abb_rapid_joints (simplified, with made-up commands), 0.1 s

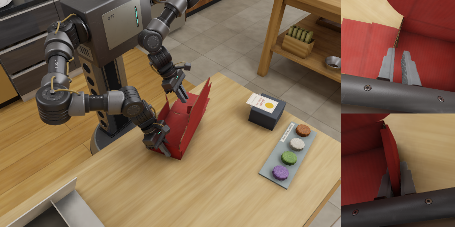R joints 89 44 -101 106 -56 -25 -50, 602 -253 25, 48 14 -87, 29 -96 0, 9. L joints 115 -18 -116 96 -74 -3 39, 514 -45 106, 48 14 -87, 29 -96 0, 14. Torso joints 651. Base. Camera 1062 -727 938, -47 50 -73, 76 65 -3
T_ROB_R: MoveAbsJ [88.5,43.8,-101.0,106.1,-56.1,-24.9,-50.4], v10, fine, tool0;
T_ROB_R: g_MoveTo 9.3;
T_ROB_L: MoveAbsJ [114.7,-18.5,-115.6,95.6,-73.7,-2.7,39.1], v10, fine, tool0;
T_ROB_L: g_MoveTo 13.5;
Set_torso [651.5];
Set_base [0.0,0.0,0.0];

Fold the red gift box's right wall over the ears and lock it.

T_ROB_R: MoveAbsJ [85.9,44.7,-101.5,106.3,-52.0,-27.7,-53.3], v150, fine, tool0;
T_ROB_R: g_MoveTo 7.8;
T_ROB_L: MoveAbsJ [114.6,-18.6,-115.8,94.8,-73.6,-2.4,38.4], v40, fine, tool0;
Set_torso [650.4];
